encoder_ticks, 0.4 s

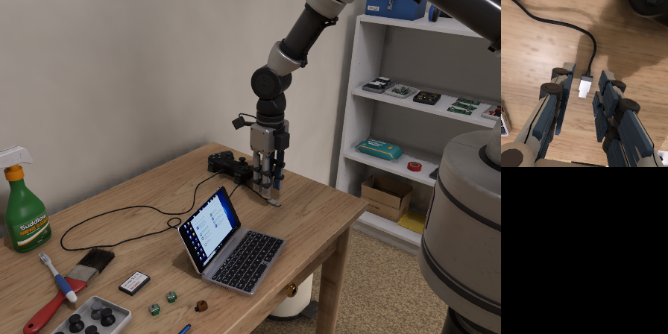R joints -14 55 94 0 31 15, 525 124 818, 0 0 -100, -3 -100 0, 30. Torso joints 76. Camera -28 873 1362, 55 -68 -48, -77 -64 1
1888,2669,3121,2052,2403,2223,30,76

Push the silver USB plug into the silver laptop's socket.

1893,2676,3119,2048,2396,2221,30,77
